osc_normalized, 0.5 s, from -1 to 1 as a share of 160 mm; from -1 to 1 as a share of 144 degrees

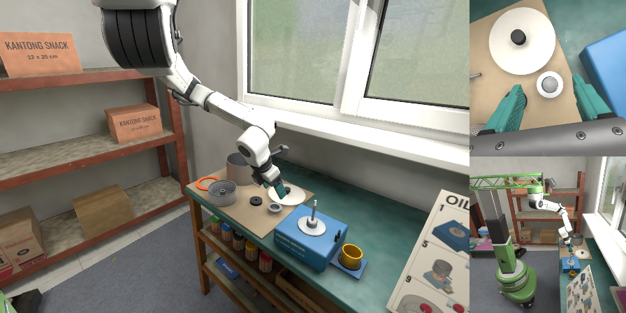R 674 -98 111, 44 -13 -89, -28 -96 0, 68. Base. Camera 91 -445 562, 66 61 -43, 67 -74 -2

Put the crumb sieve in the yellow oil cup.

[0.002, -0.002, -0.078, 0.000, 0.000, 0.000, -0.46, 0.000, 0.000, 0.000]
